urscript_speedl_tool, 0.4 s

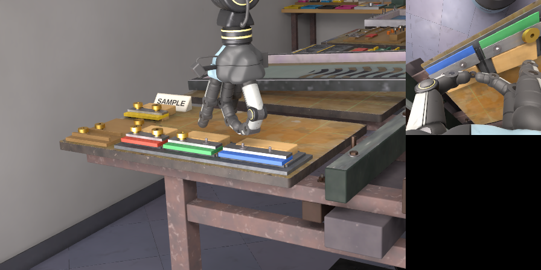R 54 375 1293, 0 100 -1, -45 1 89, 9, tips 0 -18 158, 30 110 169, 0 14 160, -30 105 170. Base. Camera 431, -2 28 96, 100 6 0

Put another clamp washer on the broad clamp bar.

speedl(in_tool([-0.051, -0.120, 0.004, -0.02, 0.00, 0.03]), a=5)
rq_move(255)
set_thumb([0.000, 0.000, 0.000])
set_index([0.000, 0.000, 0.000])
set_middle([0.000, 0.000, 0.000])
set_ring([0.000, 0.000, 0.000])
set_base([0.000, 0.000, 0.000])
